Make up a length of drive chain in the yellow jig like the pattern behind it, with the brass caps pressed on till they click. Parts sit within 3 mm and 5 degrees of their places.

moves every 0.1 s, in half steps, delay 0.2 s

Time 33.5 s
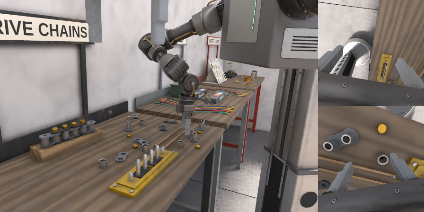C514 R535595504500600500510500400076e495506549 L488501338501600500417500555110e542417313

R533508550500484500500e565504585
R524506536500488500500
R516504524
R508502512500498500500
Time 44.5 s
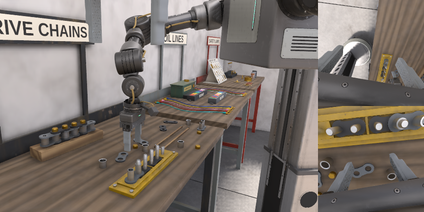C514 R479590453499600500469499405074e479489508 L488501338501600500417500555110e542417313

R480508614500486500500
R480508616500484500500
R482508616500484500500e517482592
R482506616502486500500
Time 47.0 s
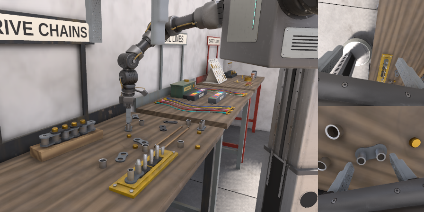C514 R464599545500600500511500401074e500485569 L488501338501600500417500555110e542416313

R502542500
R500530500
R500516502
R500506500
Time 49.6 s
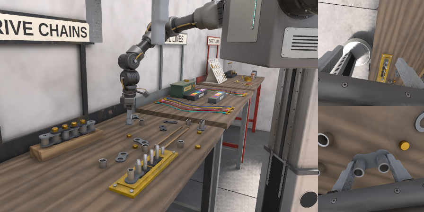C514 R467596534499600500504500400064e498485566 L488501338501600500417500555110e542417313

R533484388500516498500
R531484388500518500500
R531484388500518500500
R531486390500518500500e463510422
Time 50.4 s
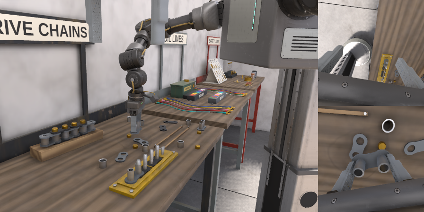C514 R480591490499600501480500402064e484489539 L488501338501600500417500555110e542417313

R533484388500518500500e481512396
R531486390500518500500e487512396
R531486392500516500500e493510396
R531488398500516500500e495498396
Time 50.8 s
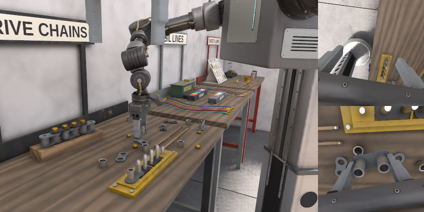C514 R486588468500600500468500405064e480492519 L488501338501600500417500555110e542416313

R529492406500514500500e497484400
R523498424500512500500e503490414
R517504440498510500500e507502438
R510510464
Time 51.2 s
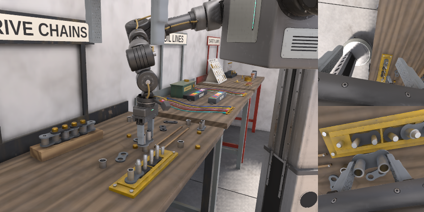C514 R492586448500600500458501409064e480491499 L488501338501600500417500555110e542417313

R506512480
R502508494500502500500
hold
hold
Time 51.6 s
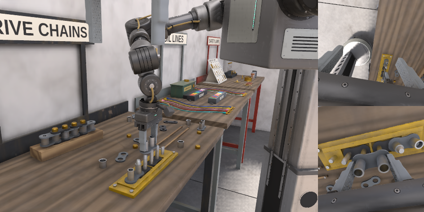C514 R494588440500600500455500411064e481492493 L488501338501600500417500555110e543417313

hold
R500502500
R500506500500500502500
R500510500
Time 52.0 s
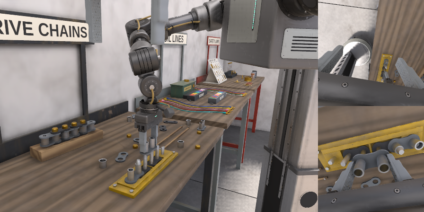C514 R494588440500600500454500411064e481493493 L488501338501600500417500555110e542417313

R500510500
R500510500
R500510500
R500510500
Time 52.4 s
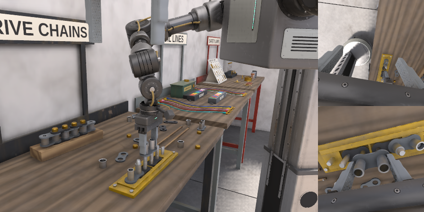C514 R494590440499600500454500411064e482494493 L488501338501600500417500555110e543417313

R502510500
R502510500
R500510500
R500508500
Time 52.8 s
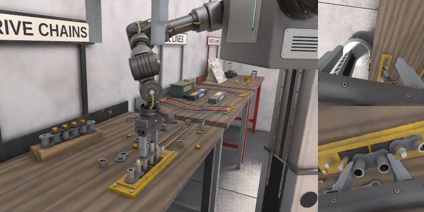C514 R494593440499600500455500411064e482496493 L488501338501600500417500555110e543417313

R500508502
R500510502
R500512502
R500510500
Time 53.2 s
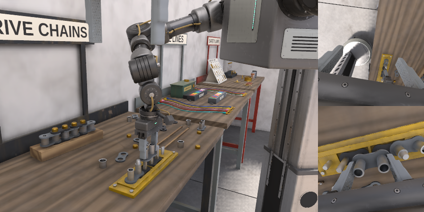C514 R494595440499600500454500411064e483497493 L488501338501600500417500555110e543417313

R500510500
R500510500
R502510500
R502508500
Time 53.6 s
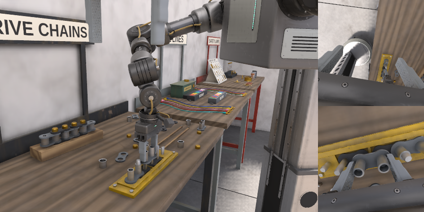C514 R494597440500600500454500411064e483499493 L488501338501600500417500555110e543417313

R500508500
R500510500
R500510500
R502510500
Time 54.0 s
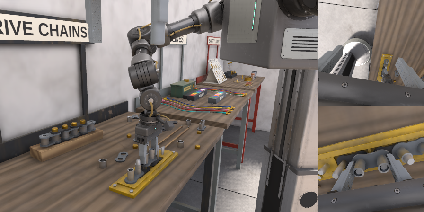C514 R494599440499600500455500411064e484500492 L488501338501600500417500555110e543417313

R500510500
R500510500
R500510500
R500508500
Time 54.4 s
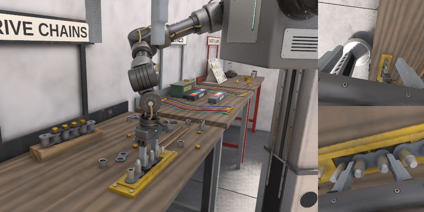C514 R494602440499600500454500411064e485502492 L488501338501600500417500555110e542417313

hold
hold
R502500500500500500510
hold
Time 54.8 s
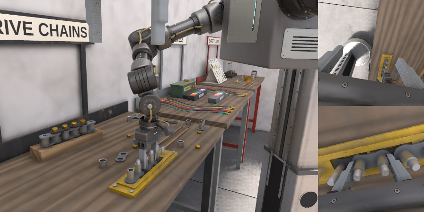C514 R494603440500600500455500411064e485503492 L488501338501600500417500555110e542417313

hold
R500500502
hold
hold
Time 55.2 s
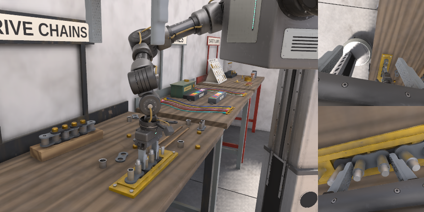C514 R494603440500600500454500411074e485503492 L488501338501600500417500555110e542417313

hold
R500484500
R500464500
R500442500
R504434504
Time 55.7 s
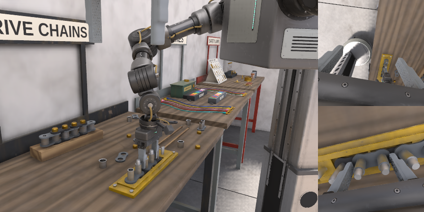C514 R494600441500600500455500411074e484501492 L488501338501600500417500555110e543417313

R512446522500498500500
R521466542e488474534
R535484568500496500500
R547496591
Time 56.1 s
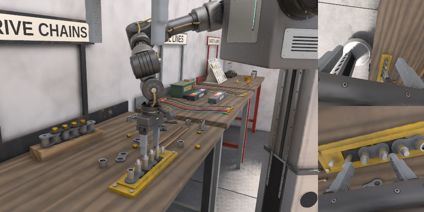C514 R496589444499600500455499411074e481494497 L488501338501600500417500555110e542417313

R555500603502496498500
R559502607502496498500
R559504605500496500500
R559506607500496500500
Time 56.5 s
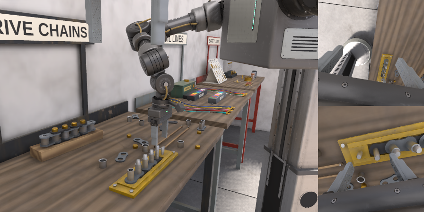C514 R506589463500600500458500409074e481495512 L488501338501600500417500555110e542417313

R559508605500496500500e517514586
R557510605500496498500e523512588
R559510607500496498500e533516598
R557508607502494500500
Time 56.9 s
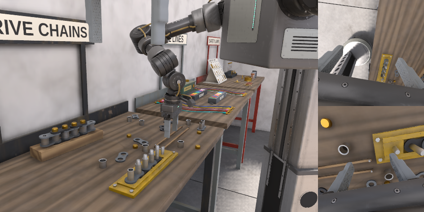C514 R518590484499600500460500408074e484498530 L488501338501600500417500555110e542417313

R557508605
R559510607500496500500
R559510607500496498500
R559510607500496500500
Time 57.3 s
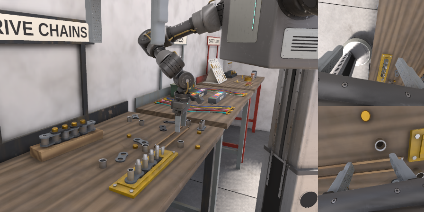C514 R529592506500600500463500407074e495501553 L488501338501600500417500555110e542417313

R559510603500496500500
R561510603500496500500
R563508601500496500500
R565508601500494500500
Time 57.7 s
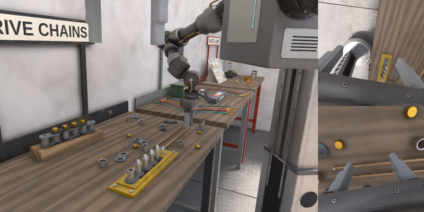C514 R541594527500600500465500406074e521499583 L488501338501600500417500555110e542417313

R563506593
R555506587498496502500
R545506571498496502500
R535506556
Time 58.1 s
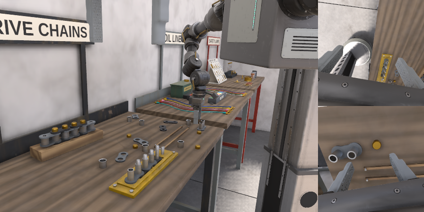C514 R554596546500600500468500405074e550486599 L488501338501600500417500555110e543417313

R526504536500498500500
R518502524500498500500
R508500512
hold
